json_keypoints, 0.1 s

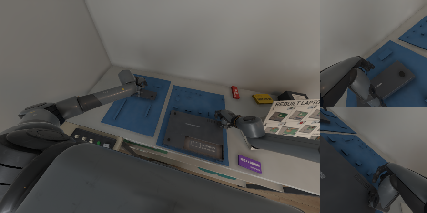R 489 -249 36, 2 9 -100, 98 21 3, 8, tips 18 29 105, 26 64 109, 6 44 74, -13 40 66. L 589 285 65, 1 0 -100, -100 2 -1, 96, tips 16 13 122, 29 -103 125, 6 -107 124, -18 -107 121. Base. Head 15 57. Camera 111 20 643, 53 15 -83, 27 -96 0
{"right": {"points": [487.4, -259.5, 155.6, 475.5, -251.8, 35.7, 503.1, -246.0, 36.6], "thumb": [17.8, 29.2, 105.2], "index": [25.5, 64.0, 108.9], "middle": [5.6, 43.7, 74.5], "ring": [-13.1, 40.1, 66.3]}, "left": {"points": [587.6, 285.8, 184.8, 530.6, 286.3, 64.3, 646.6, 284.1, 65.3], "thumb": [16.4, 13.3, 121.7], "index": [28.7, -102.6, 124.6], "middle": [5.6, -107.0, 124.3], "ring": [-18.0, -107.2, 120.8]}, "base": [0.0, 0.0, 0.000], "head": [0.270, 0.990]}

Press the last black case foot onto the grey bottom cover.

{"right": {"points": [487.5, -259.4, 142.3, 474.5, -251.9, 22.2, 504.9, -245.6, 23.3], "thumb": [18.7, 26.2, 111.2], "index": [25.3, 63.9, 109.0], "middle": [5.6, 43.7, 74.8], "ring": [-13.6, 40.5, 65.8]}, "left": {"points": [592.0, 284.5, 182.1, 534.4, 285.2, 61.9, 650.4, 283.0, 62.3], "thumb": [16.6, 13.1, 121.6], "index": [28.9, -105.3, 123.7], "middle": [5.6, -106.4, 124.2], "ring": [-18.4, -106.7, 121.5]}, "head": [0.272, 0.990]}
